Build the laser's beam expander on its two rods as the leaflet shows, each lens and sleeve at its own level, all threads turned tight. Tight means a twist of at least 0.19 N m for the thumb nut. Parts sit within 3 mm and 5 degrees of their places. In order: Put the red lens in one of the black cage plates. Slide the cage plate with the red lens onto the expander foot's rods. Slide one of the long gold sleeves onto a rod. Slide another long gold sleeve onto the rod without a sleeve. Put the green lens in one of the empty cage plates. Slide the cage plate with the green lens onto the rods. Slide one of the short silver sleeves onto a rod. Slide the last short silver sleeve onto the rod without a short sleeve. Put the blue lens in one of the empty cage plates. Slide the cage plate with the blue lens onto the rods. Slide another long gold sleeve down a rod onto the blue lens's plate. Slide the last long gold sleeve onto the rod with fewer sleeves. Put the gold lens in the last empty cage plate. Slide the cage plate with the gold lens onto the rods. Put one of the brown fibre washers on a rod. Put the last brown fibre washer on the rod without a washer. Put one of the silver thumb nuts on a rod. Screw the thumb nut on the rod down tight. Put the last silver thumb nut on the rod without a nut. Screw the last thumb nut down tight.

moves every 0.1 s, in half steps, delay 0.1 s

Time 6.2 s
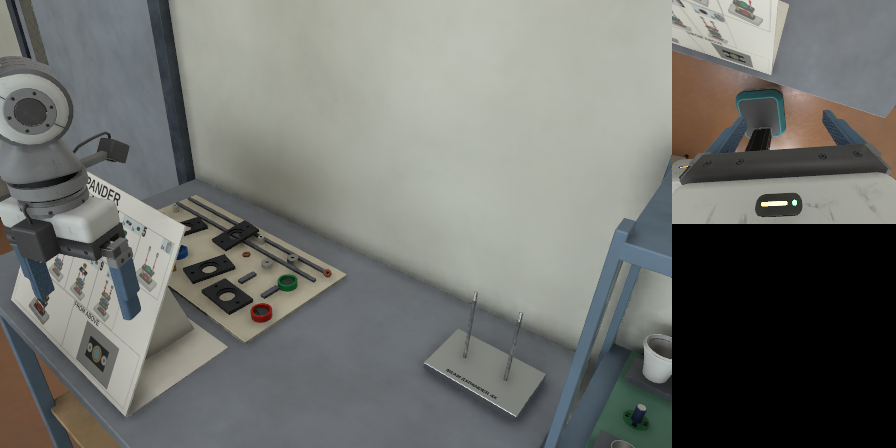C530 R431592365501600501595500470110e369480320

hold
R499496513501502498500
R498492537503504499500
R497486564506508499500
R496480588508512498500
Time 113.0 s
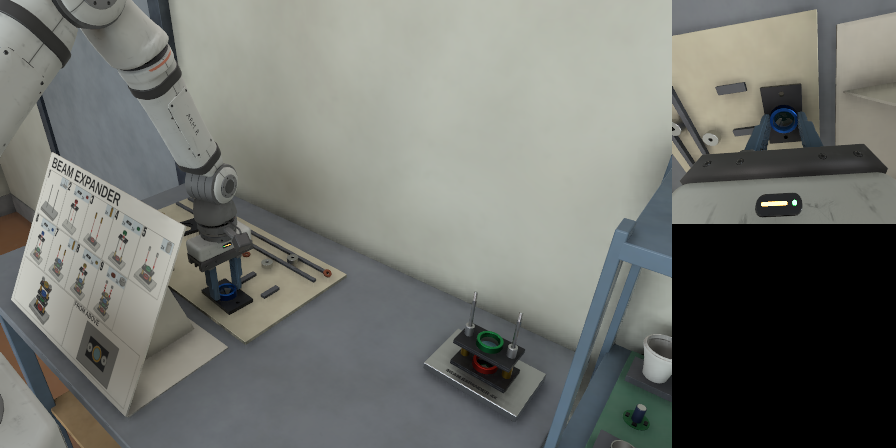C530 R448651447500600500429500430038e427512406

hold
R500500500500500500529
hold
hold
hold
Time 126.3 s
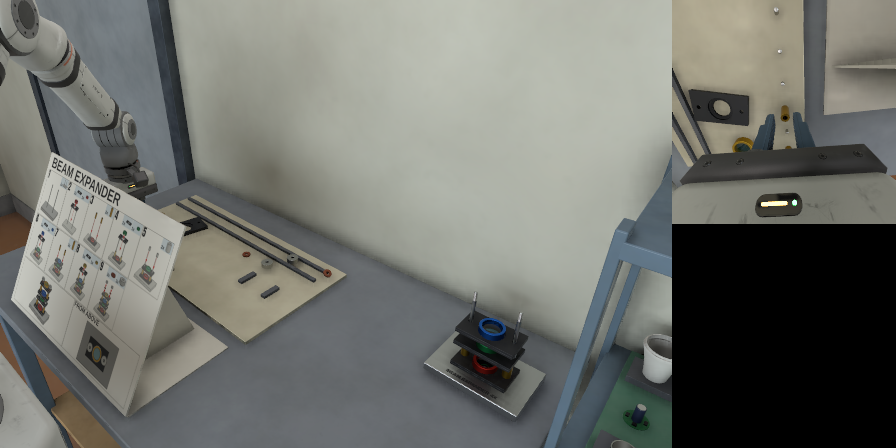C530 R390645492500600500433500425026e391524423

R500516500
R500506500
hold
R500498500500500500475
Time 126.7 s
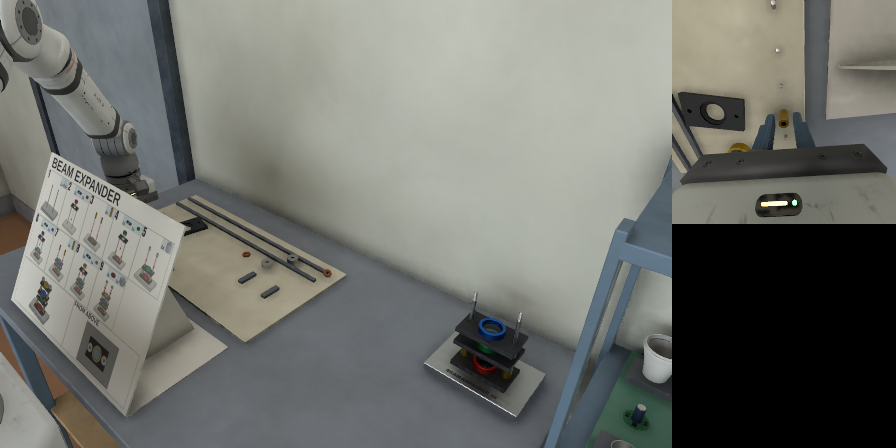C530 R390648491500600501433501425026e391526424

hold
hold
hold
hold
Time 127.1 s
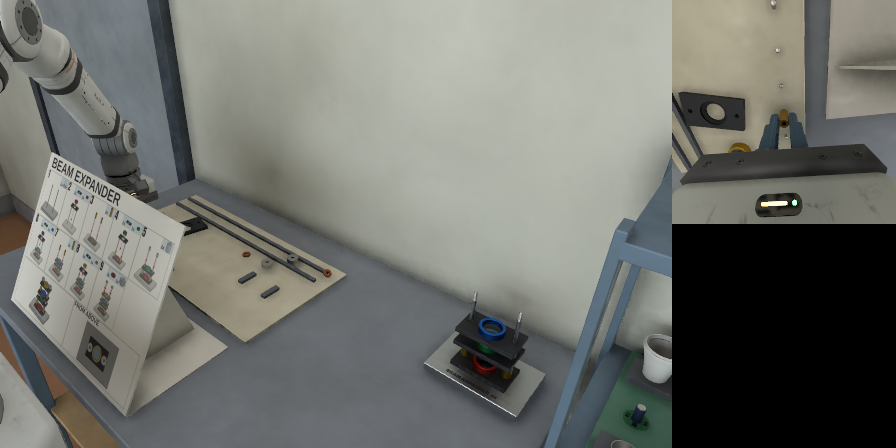C530 R390648492500600501433501425013e391526424

hold
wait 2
R500474500
R503446496
R520426487
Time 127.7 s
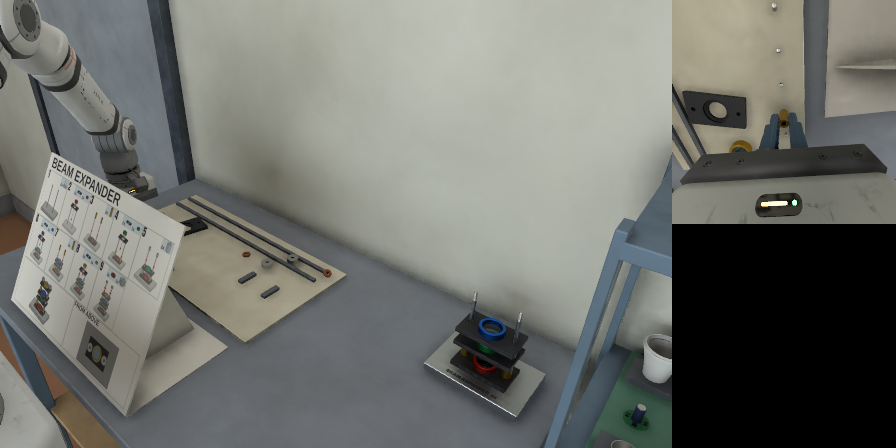C530 R390647492500600501433501425013e391525423

R545424475
R571444461
R589470449
R598482447
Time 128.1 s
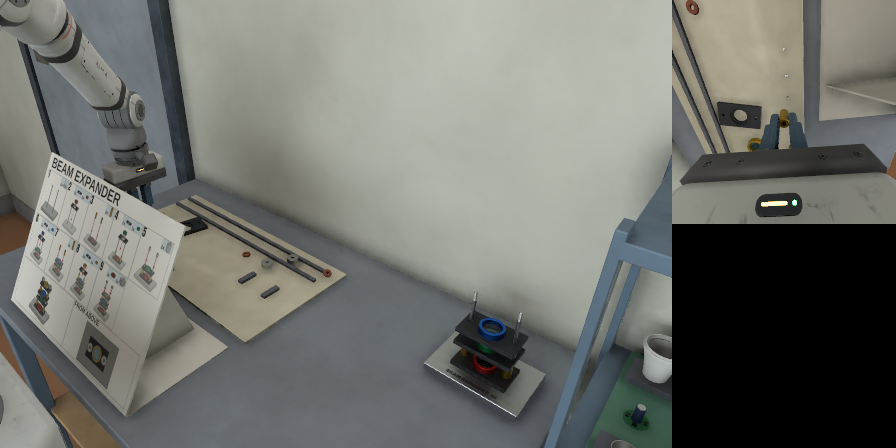C530 R401632485500600501433501425013e395513416

R598484447
R598482447
R598482447
R598482447
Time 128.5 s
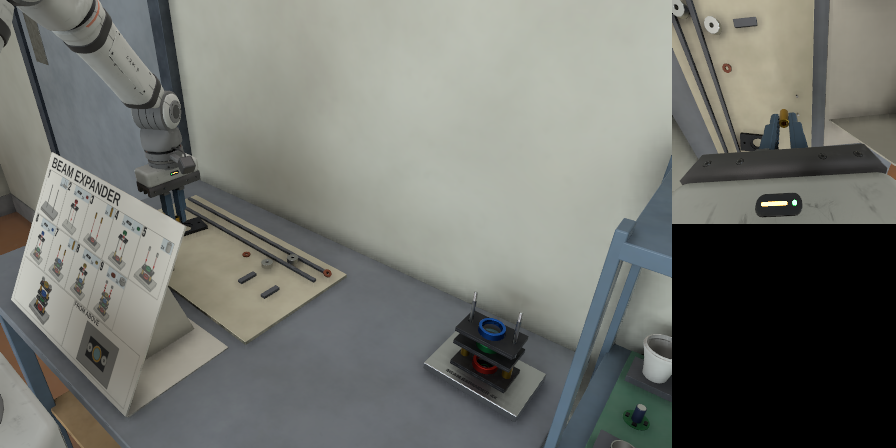C530 R419629475500600501434501425013e406507408

R596482446
R596482446
R596484444498500500500
R598484447
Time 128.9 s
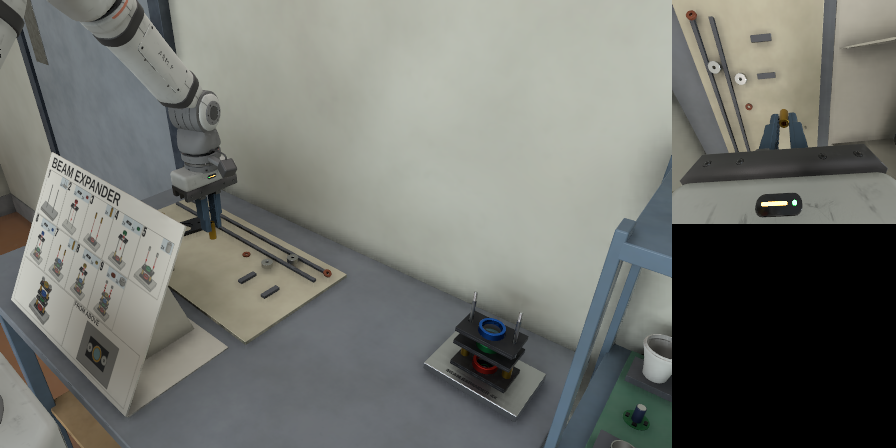C530 R443625462500600501434501425013e416502401

R598482447
R598482447
R596484446
R596484446
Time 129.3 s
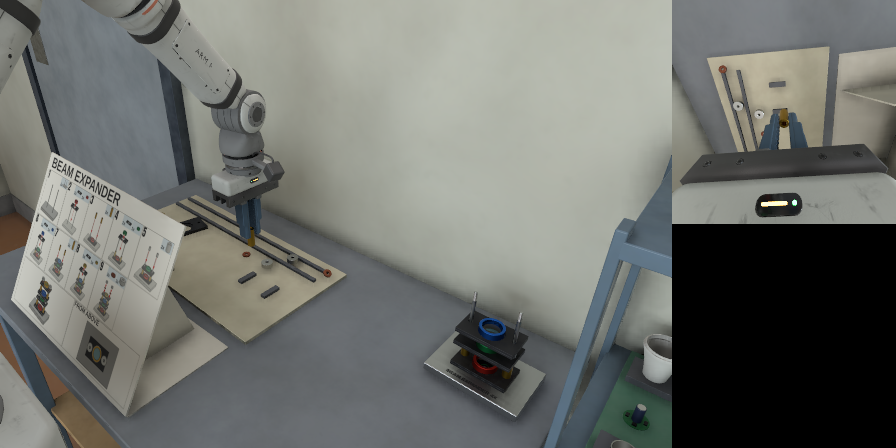C530 R461621452500600500434500425013e426500394

R598482447
R598482447
R598484447
R598484447
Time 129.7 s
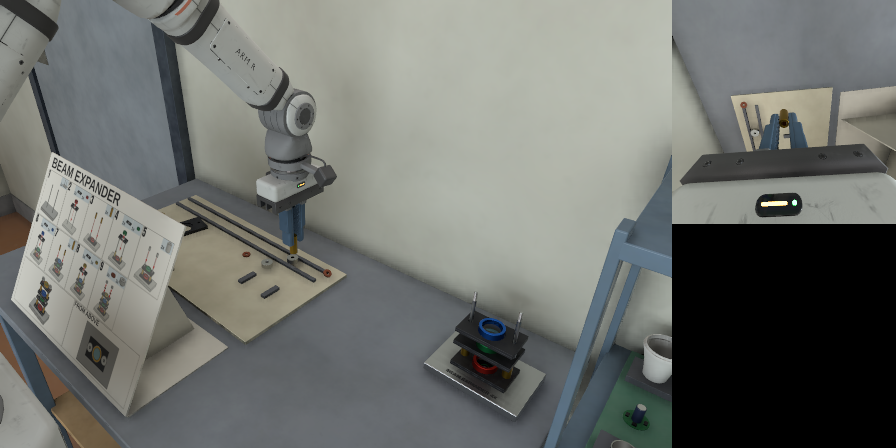C530 R485618439500600500434500425013e435500387

R598482447
R596482446
R596484446
R598484447
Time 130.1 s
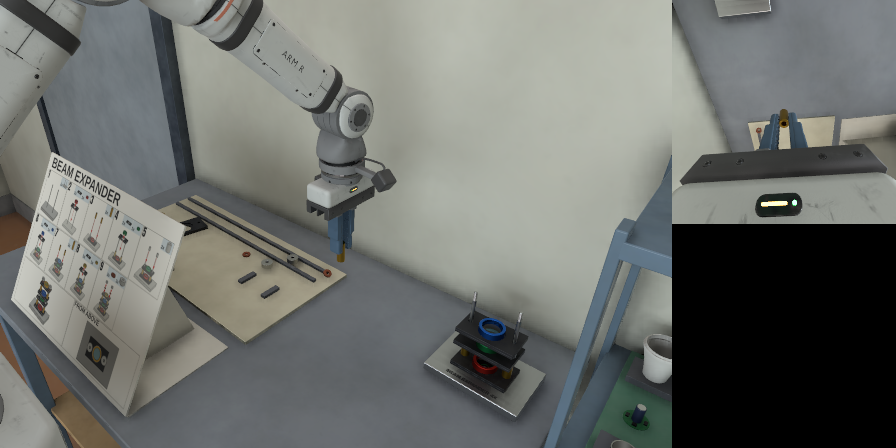C530 R506614428500600500434500425013e445503381

R598484447
R598482447
R598484447
R598484447
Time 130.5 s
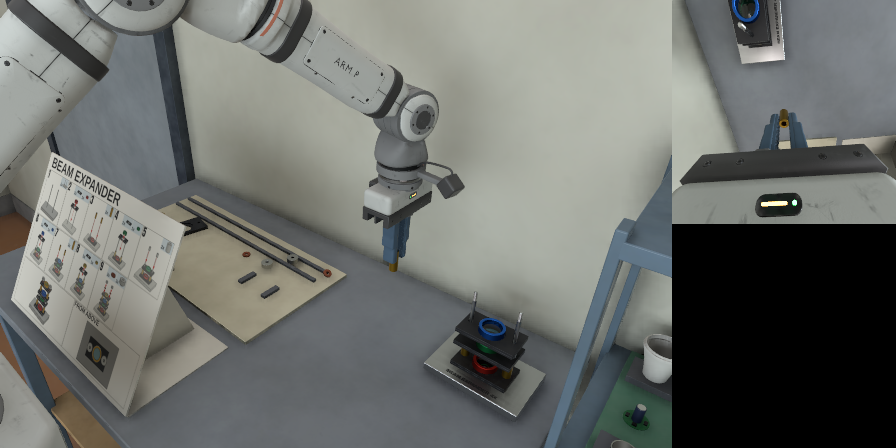C530 R527610417500600500434500425013e455508375

R598484447
R598482447
R598484447
R598484447
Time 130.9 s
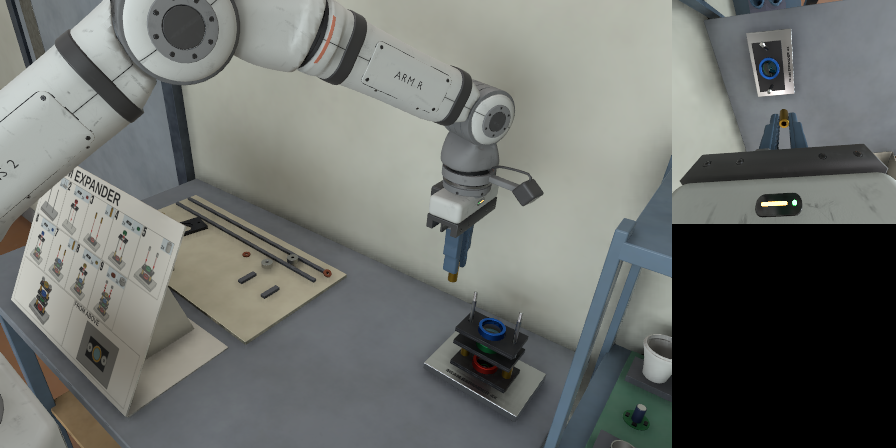C530 R548607405500600500434500425013e466517370

R591484450
R576488457
R558490469
R531494485
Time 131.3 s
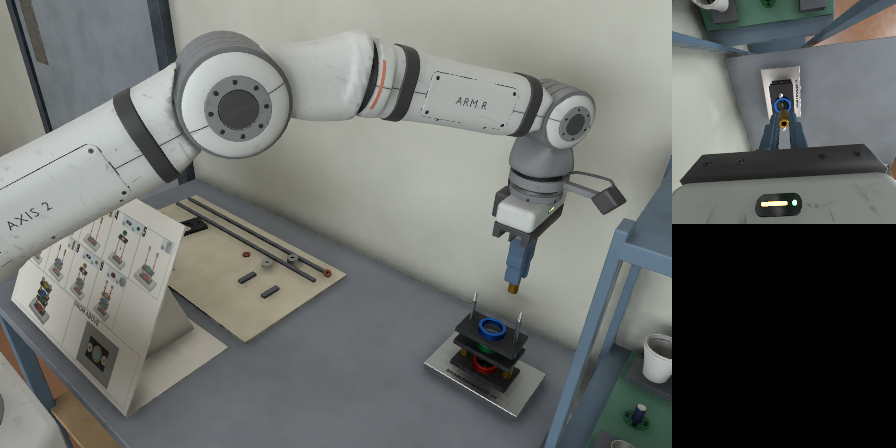C530 R566604395500600500434500425013e477532366

R509498495
hold
hold
hold
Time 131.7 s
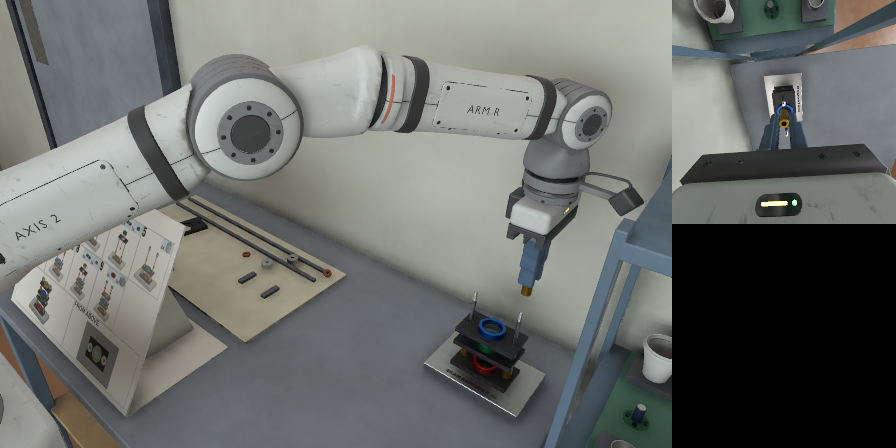C530 R568603394501600500434500425013e480538365

hold
hold
R500516500
R500534500
R500540500
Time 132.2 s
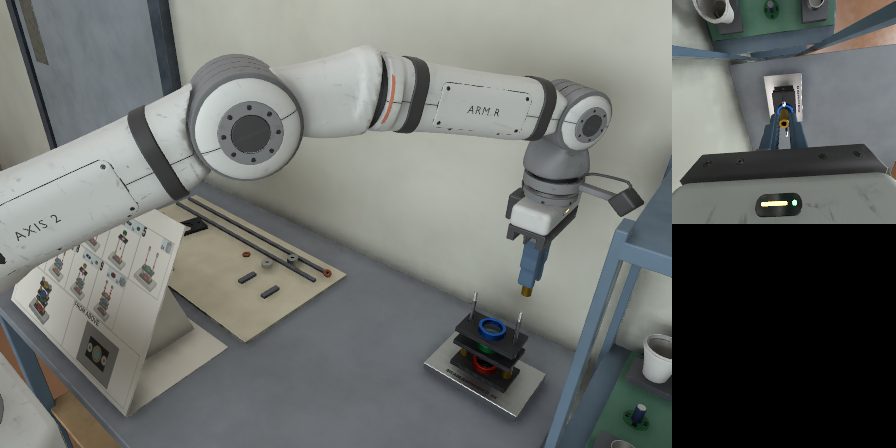C530 R568604394501600500434501425013e480538365

R500532500
R500524500
R500518500
hold
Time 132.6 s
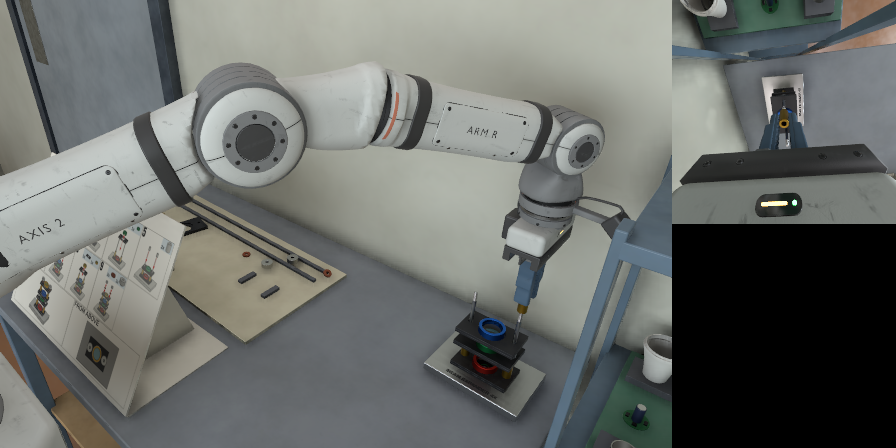C530 R568612394501600500434500425013e481540365

hold
hold
hold
R500508500
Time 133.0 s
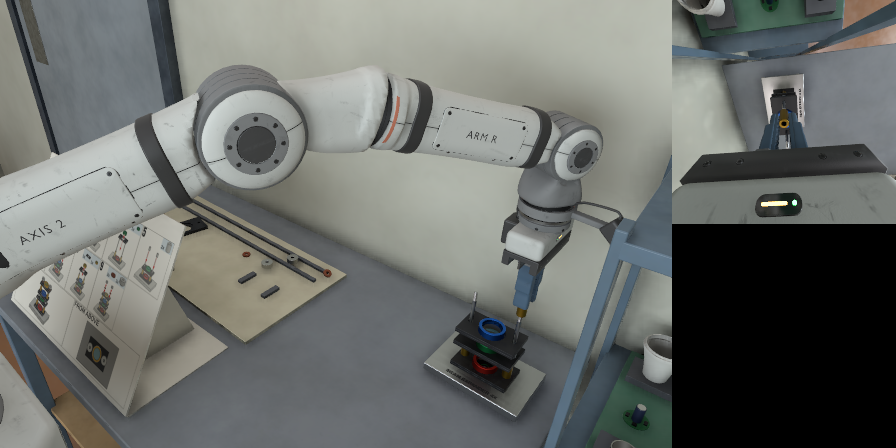C530 R568613394501600500434500425013e481540365

R500514500
R498518500
R498516500
hold
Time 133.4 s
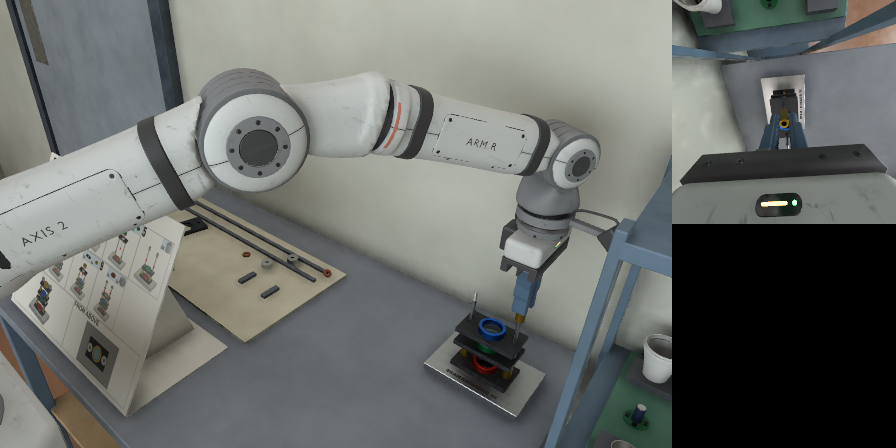C530 R568616394501600500434500425013e481541365

R500502500
hold
hold
R500514500
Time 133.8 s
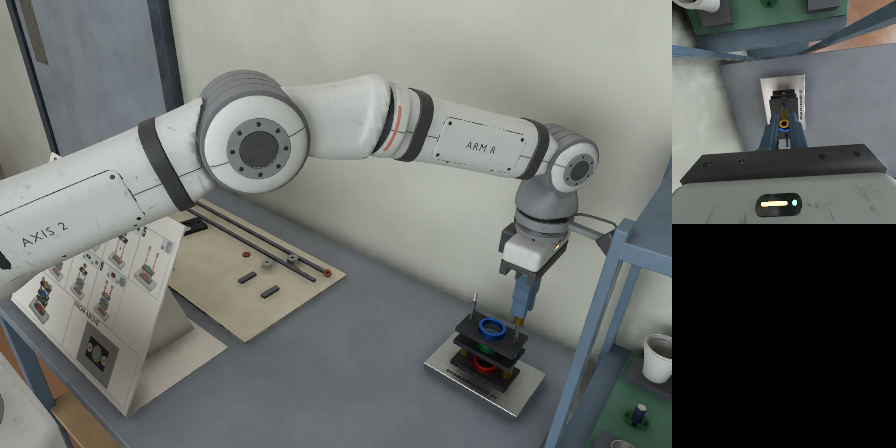C530 R568617394501600500434500425013e481541365

R500528500
R500538500
R498538500
R498530500
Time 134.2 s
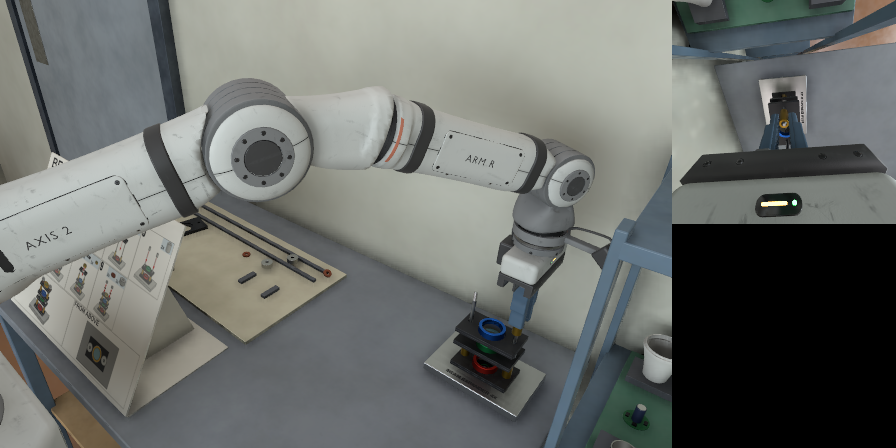C530 R568623394501600500434500425013e482543366

R500518500
hold
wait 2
R498500500500500500510
hold
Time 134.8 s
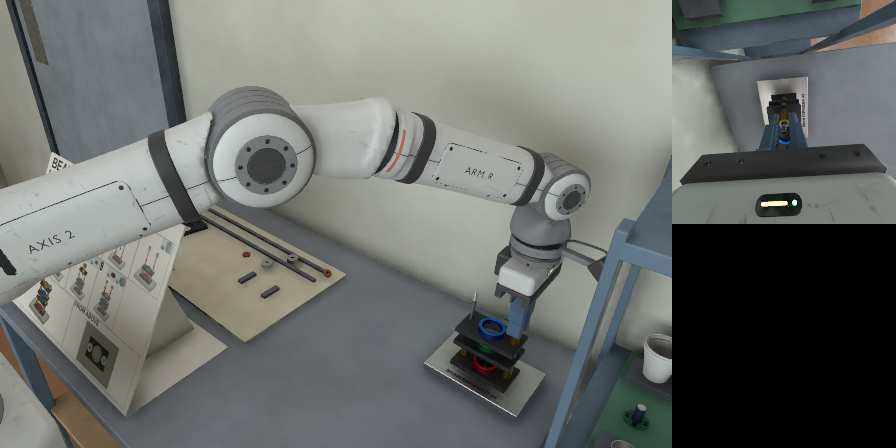C530 R568627394501600500434500425013e482545366

hold
hold
hold
hold
R491478509
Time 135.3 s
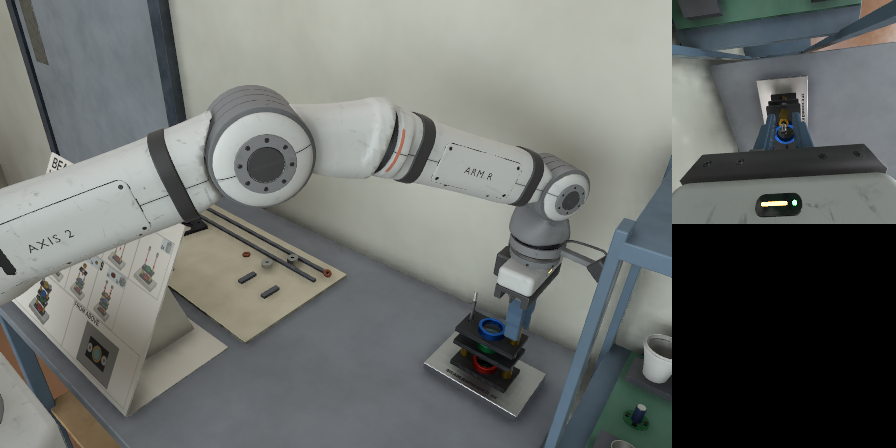C530 R568627394501600500434500425023e482545366

R479454519
R463430531
R449426540
R432444548
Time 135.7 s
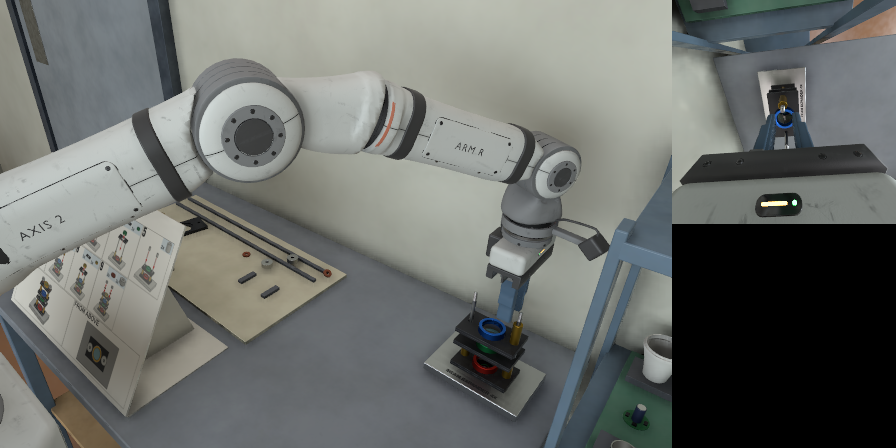C530 R564618398501600500434501425023e479537367

R417474554
R406496554
R404508554500500502503
R404514554
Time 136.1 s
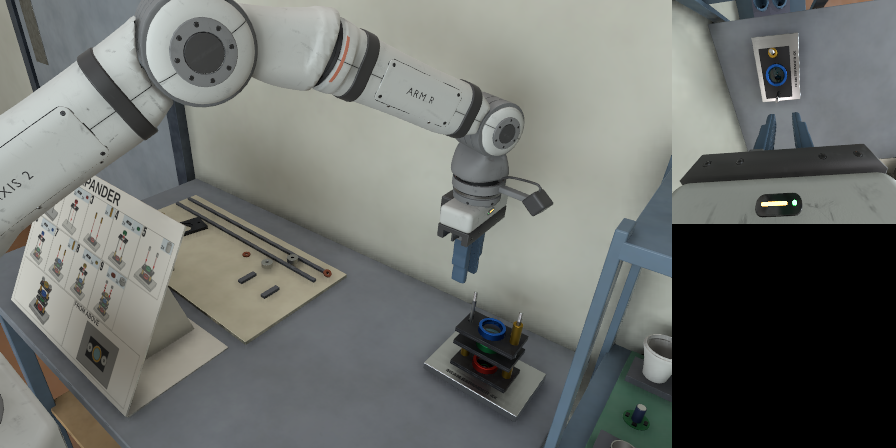C530 R550611407501600500434501425023e468521372

R404516554
R404514554
R404514554
R404514554
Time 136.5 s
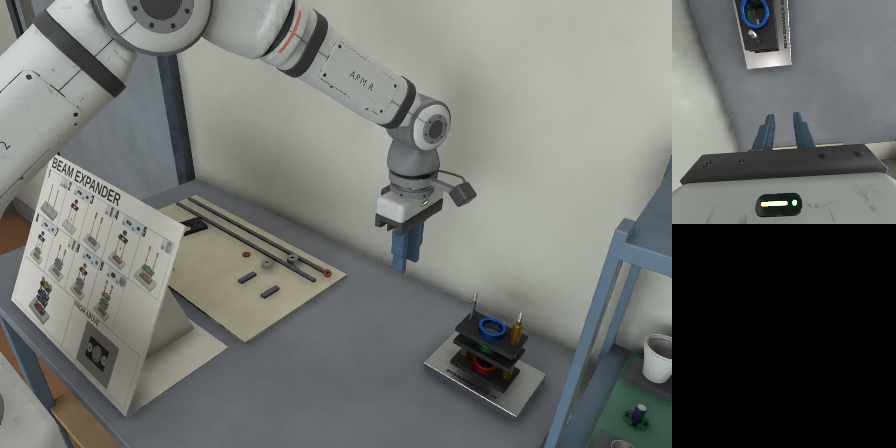C530 R527615420501600500434500425026e457511377

R404514554
R404514554500500500500
R405514552
R405514552
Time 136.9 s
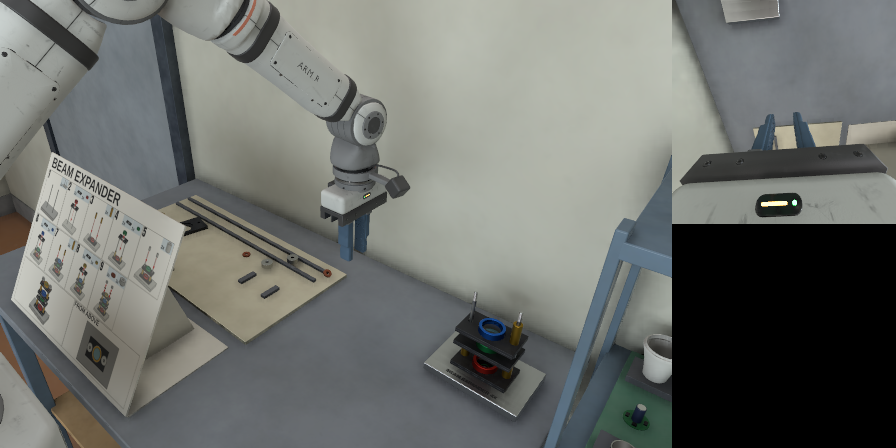C530 R509617430501600500434500425026e447506383

R404514554
R404514554
R406514554
R406514554
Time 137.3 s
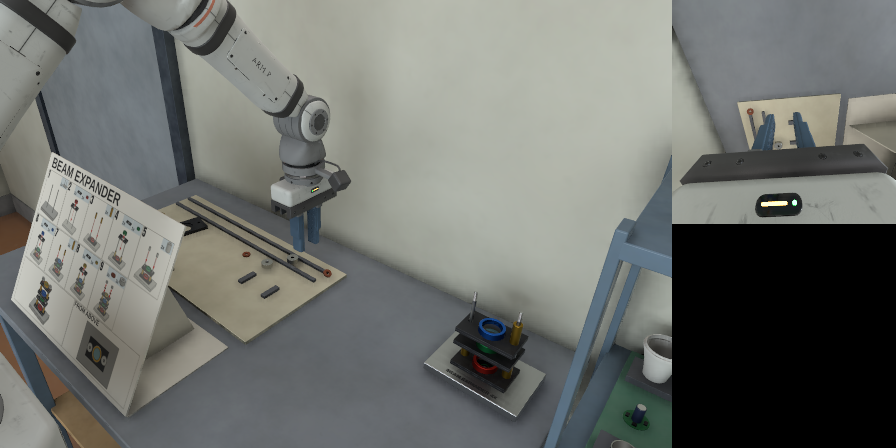C530 R485621443501600500433500425026e438504389

R404514554
R404516554
R404516554
R406516554
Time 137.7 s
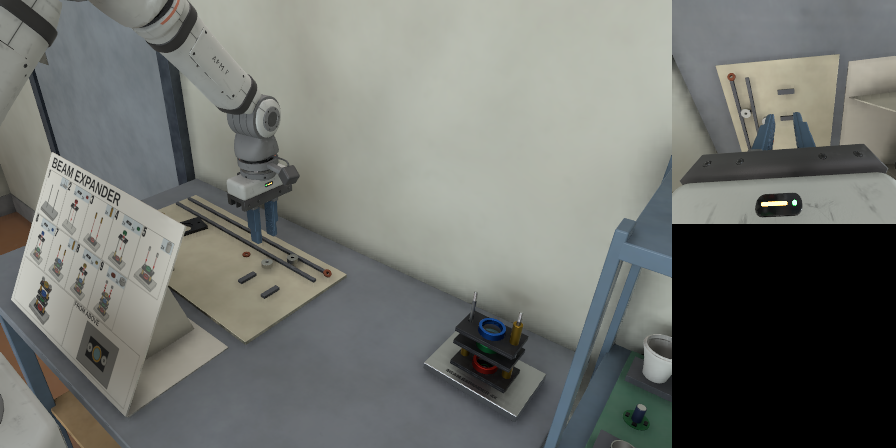C530 R465624455501600500434500425026e429504396

R407514552
R405514552
R404514554
R404516554
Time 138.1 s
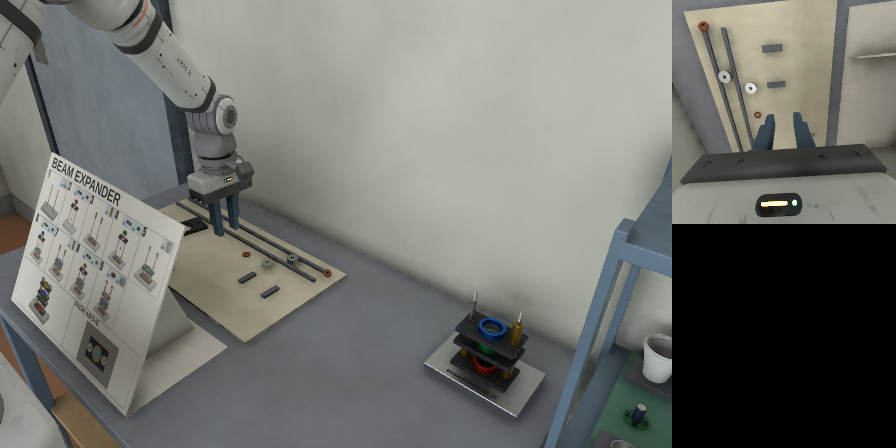C530 R445628466501600500434500425026e419506404

R406514554
R406514554
R406514554
R404516554
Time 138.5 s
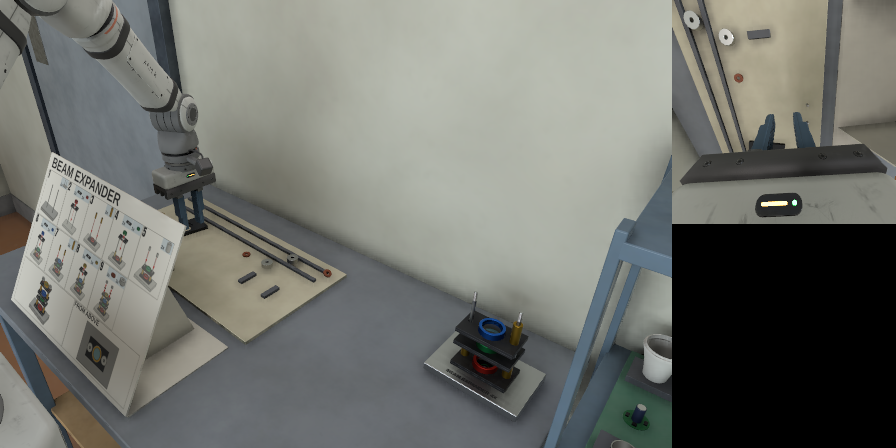C530 R424631478500600500434500425026e409510411

R404516554
R404516554
R406516554
R406514554
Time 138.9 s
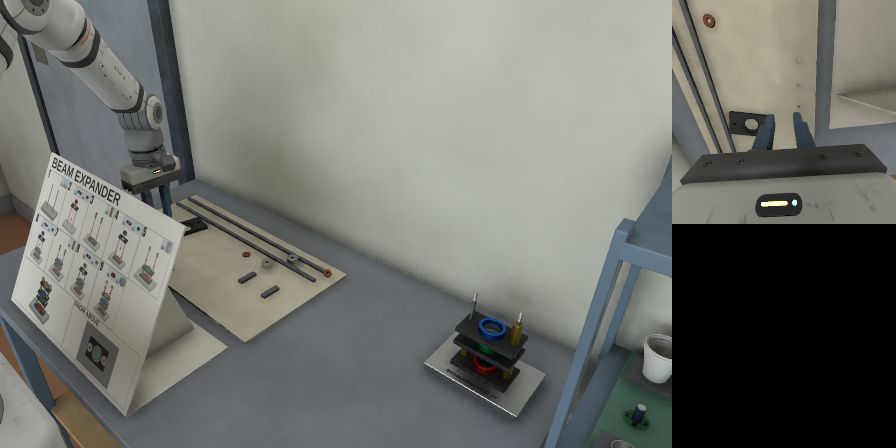C530 R403634489500600500434500425026e398517418

R406514554
R406516554
R411518551
R431522538
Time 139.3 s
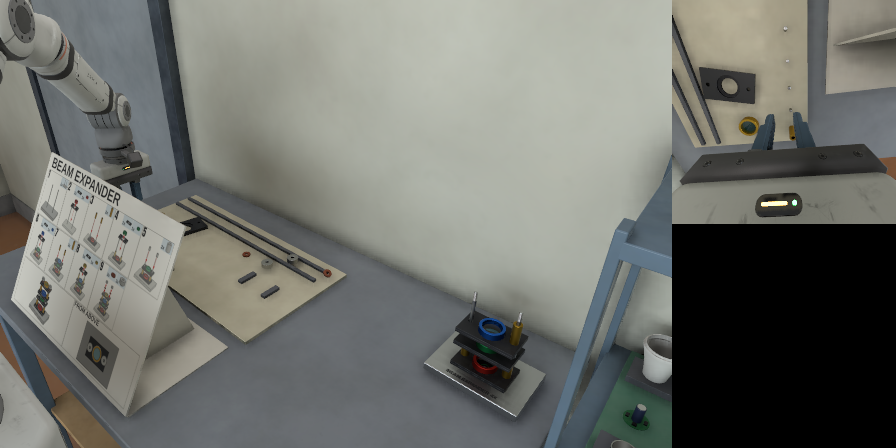C530 R383638501500600500434500425026e387527424

R458526524
R482518511
hold
hold
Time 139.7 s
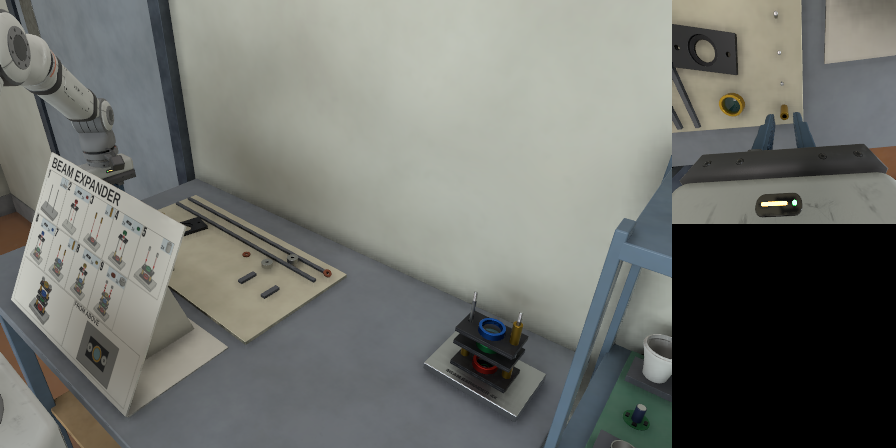C530 R373642506500600499434500425026e382535428

hold
R500512498
R500524498502500498500
R500530498
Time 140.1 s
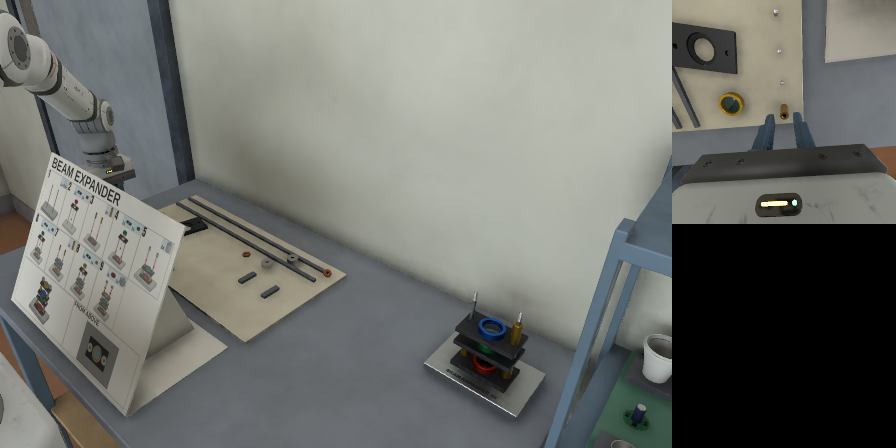C530 R373643507500600500434500425026e382536428

R500524498
R500514500
R500504500
hold
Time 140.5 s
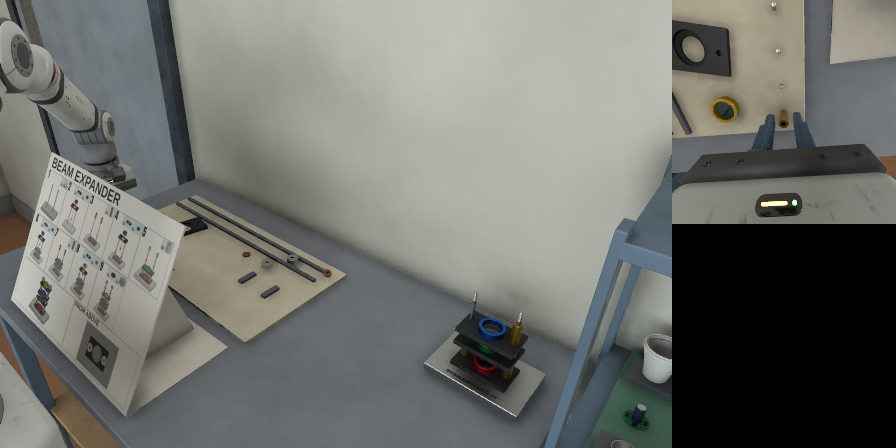C530 R373648506500600501434501425026e381538429

R500500500500500500474
R500500500
hold
hold
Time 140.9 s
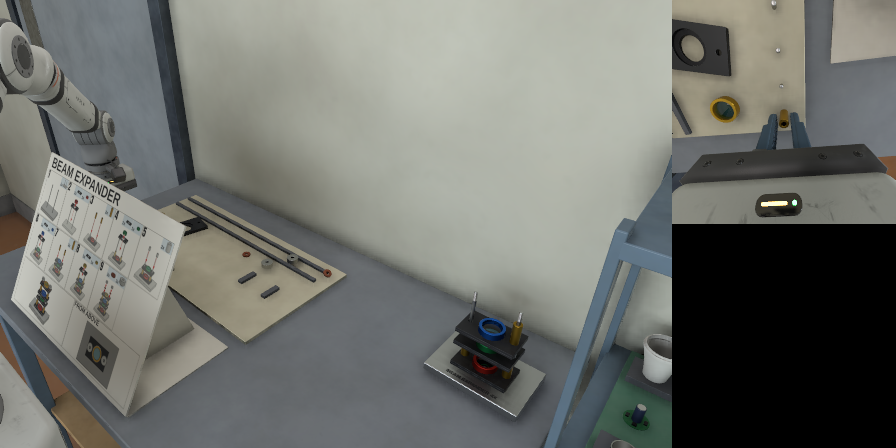C530 R373648506500600501434501425014e381538429

hold
hold
R500472500
R504444499
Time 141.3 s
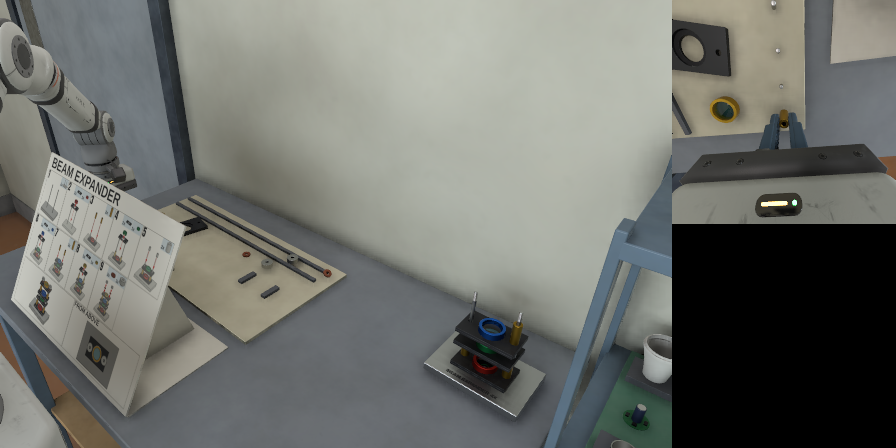C530 R373648506500600501434501425013e381538429

R524424488
R547426473
R574446457
R591468448
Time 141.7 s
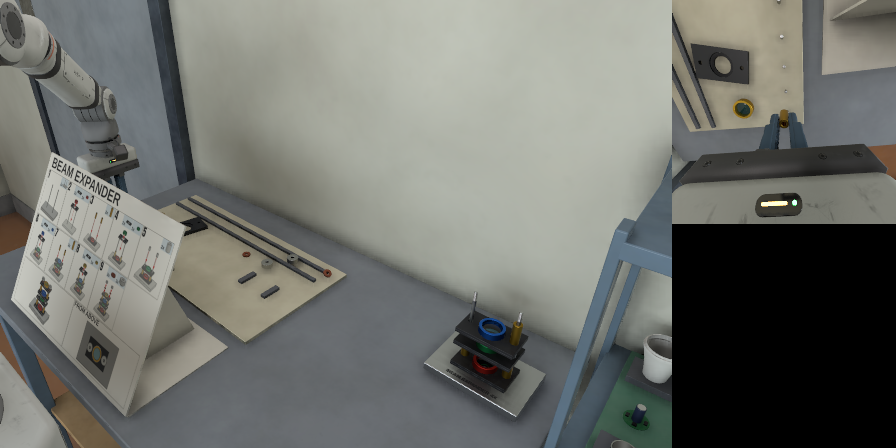C530 R380633503500600501434501425013e384527425

R598482445
R600484445
R598482445
R598482445
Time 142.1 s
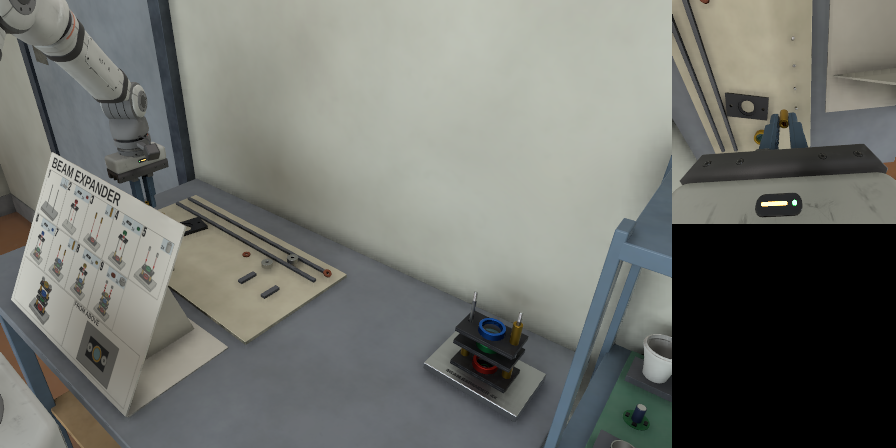C530 R401629491500600501434501425013e395516417

R598482445
R600484445498500500500
R600482445
R598482445
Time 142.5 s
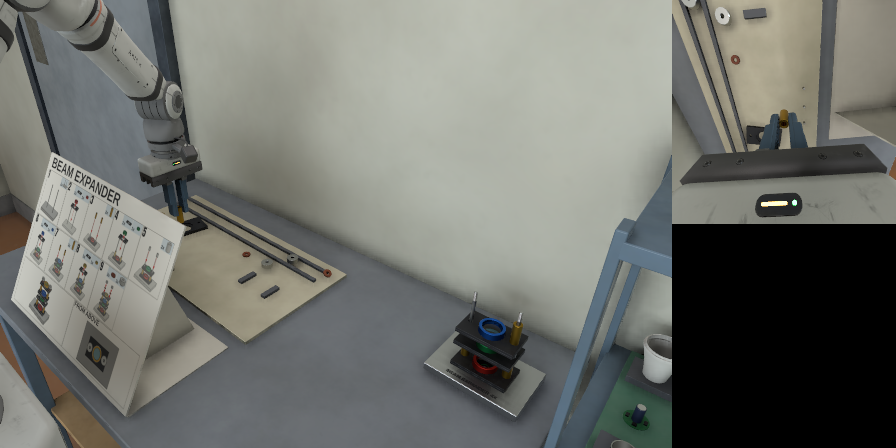C530 R422626479500600501434501425013e406508410

R598482443
R598484445
R598484445
R598482445
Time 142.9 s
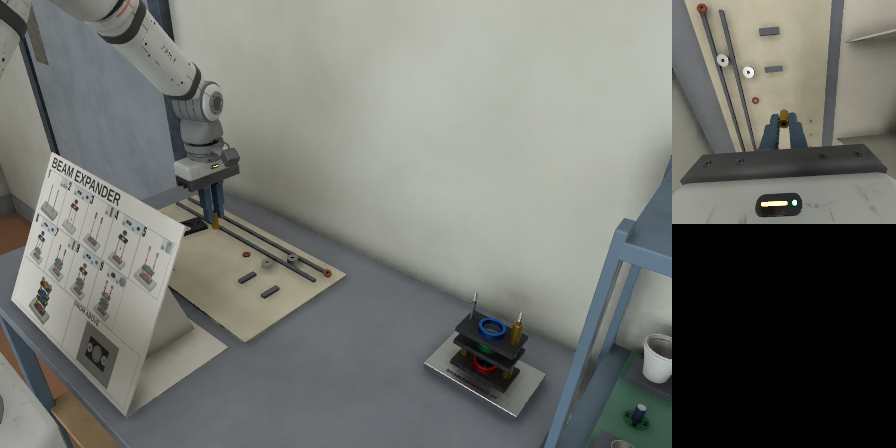C530 R443622468500600501434501425013e416504403

R598482445
R600484445
R600484445
R598482447
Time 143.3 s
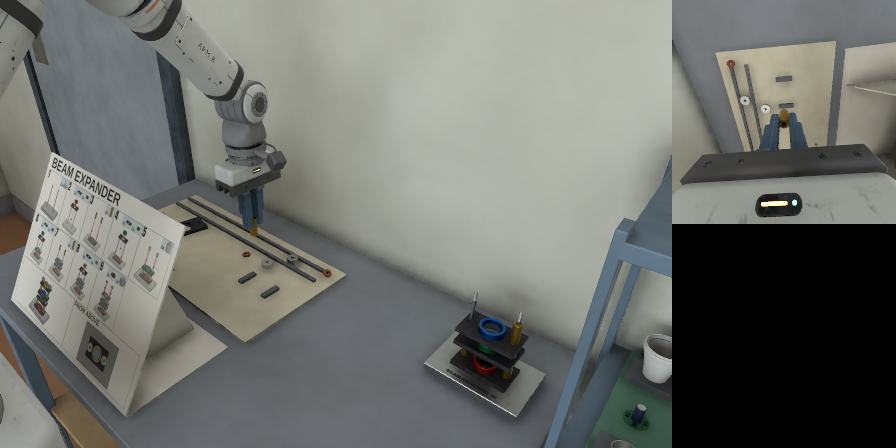C530 R462619457500600500434501425013e426501395

R598482447
R598484445
R600484445
R600484445
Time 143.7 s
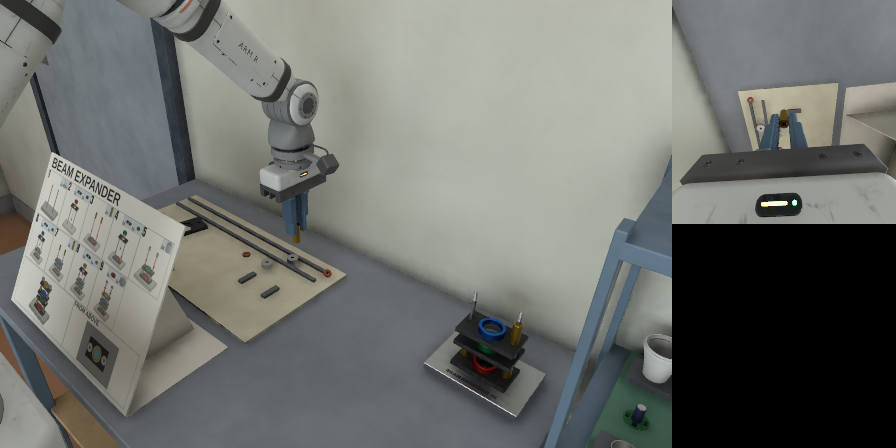C530 R483615446501600500434501425013e435501388

R598482445
R598482445
R598484445
R600486445
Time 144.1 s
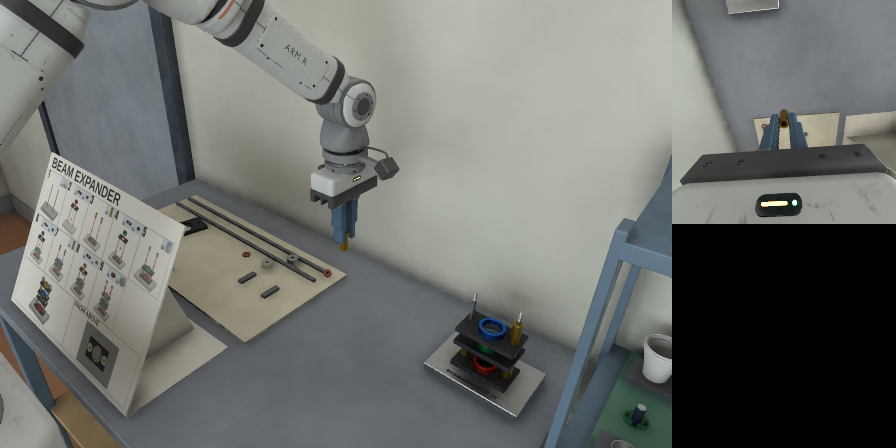C530 R505612434501600500434501425013e445504382

R600484445
R598482445
R598482447
R600484447
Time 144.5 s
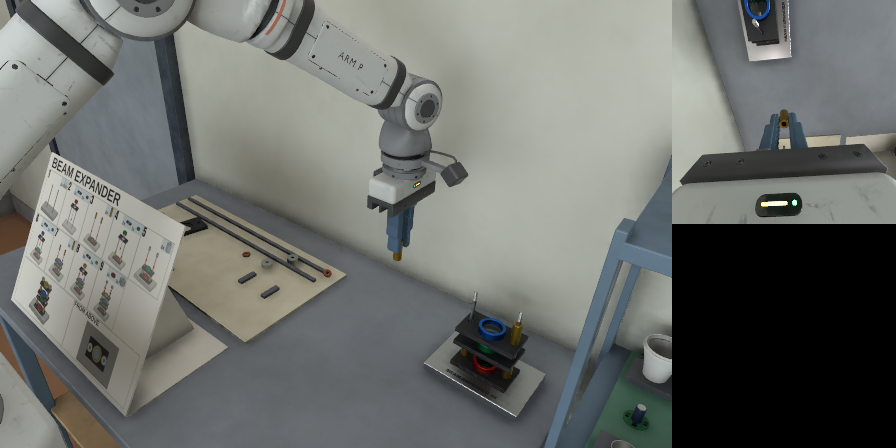C530 R529608420501600500434501425013e455509377

R600486445
R594486446
R578486456498500498500
R558490469
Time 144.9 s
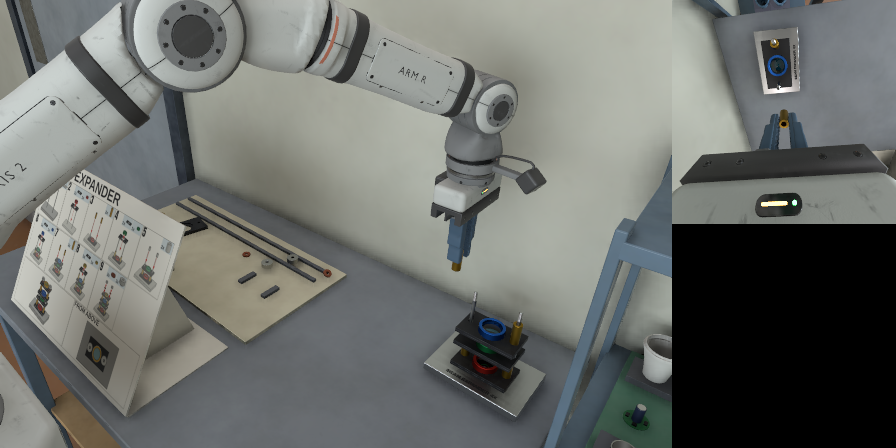C530 R549605409501600500434501425013e467519372

R531494485
R509498495
hold
hold
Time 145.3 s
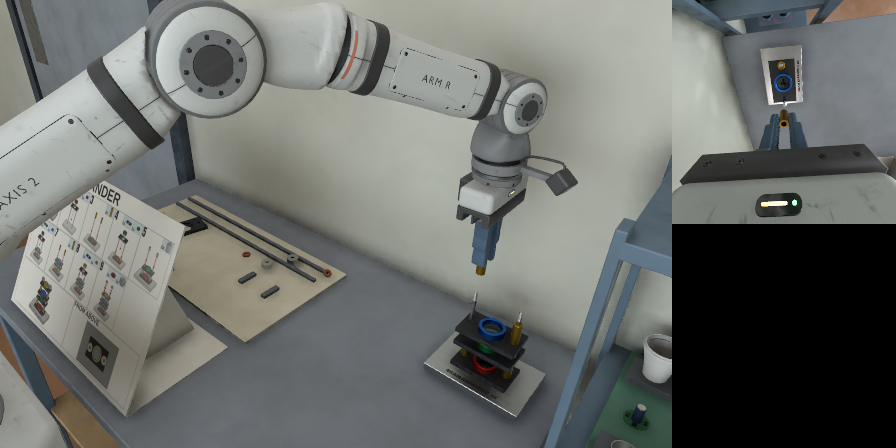C530 R555604406502600499434501425013e471525370

hold
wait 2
R498516500
R498534498
R498540498
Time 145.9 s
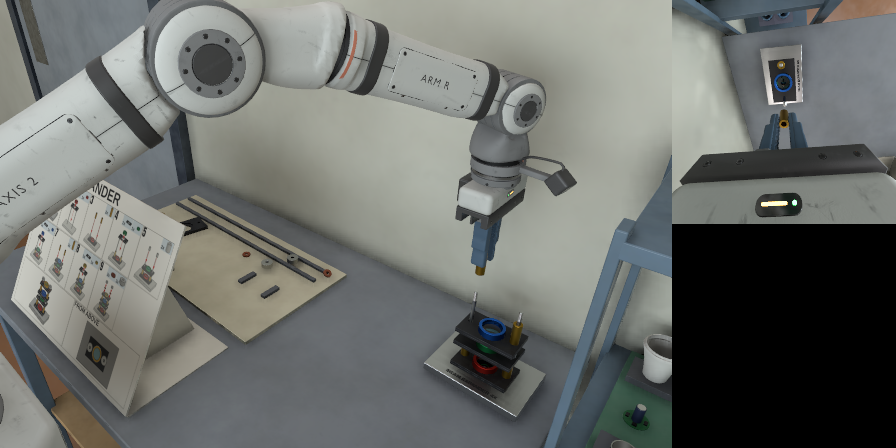C530 R555605406502600499434501425013e471525371

R500534500
R498524500
R500514500
R500506500
